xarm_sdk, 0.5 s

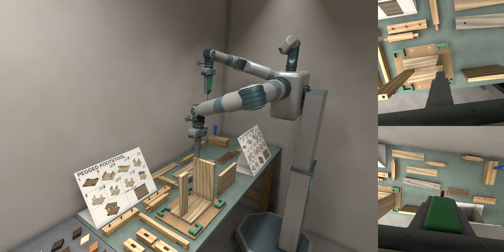R 561 174 584, 0 1 -100, -2 -100 -1, 42. L 352 599 291, 0 0 -100, 0 -100 0, 0. Base. Camera -274 1532 823, 57 -77 -31, -80 -60 1
right.set_servo_cartesian([560.7, 174.3, 583.5, -179.5, -0.3, -1.3])
right.set_gripper_position(278)
left.set_servo_cartesian([352.2, 599.3, 291.2, -179.7, -0.1, 0.3])
left.set_gripper_position(0)
base.move(0.0, 0.0, 0.0)

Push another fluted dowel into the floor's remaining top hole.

right.set_servo_cartesian([560.0, 174.4, 585.5, -179.6, -0.2, -1.3])
right.set_gripper_position(209)
left.set_servo_cartesian([356.6, 548.4, 318.0, -179.9, 0.1, -2.1])
left.set_gripper_position(1)
base.move(0.2, 0.1, 0.0)
